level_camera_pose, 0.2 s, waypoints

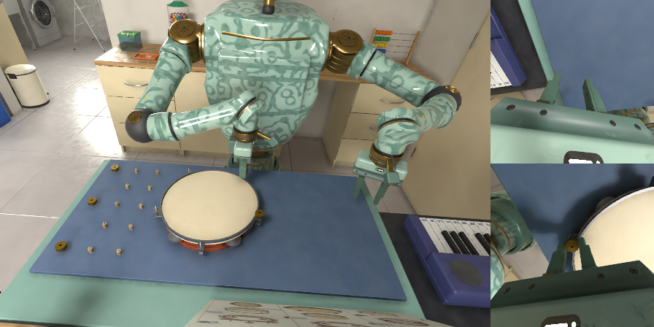R 20 524 626, 0 100 0, -13 0 -99, 24. L 347 494 505, 1 100 -1, -90 1 44, 42. Base. Camera 603, 3 62 78, 100 -5 0
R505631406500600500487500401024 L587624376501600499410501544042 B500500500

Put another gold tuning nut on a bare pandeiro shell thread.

R505631406500600500443500418000 L587623376500600499411501545042
